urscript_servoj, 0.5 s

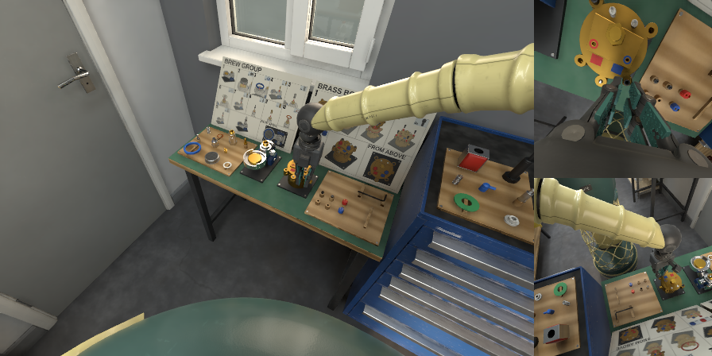R joints 111 0 53 92 114 55 72, 686 193 842, 0 -1 -100, 9 -100 1, 15. Torso joints 624. Camera 120 36 1471, 60 31 -74, 46 -89 0
servoj([1.9334, -0.0046, 0.9256, 1.6003, 1.9947, 0.9657, 1.2604])
rq_move(221)
set_torso([0.624])

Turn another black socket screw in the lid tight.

servoj([1.8522, 0.0750, 1.0203, 1.5980, 1.8782, 1.0605, 0.2555])
set_torso([0.625])
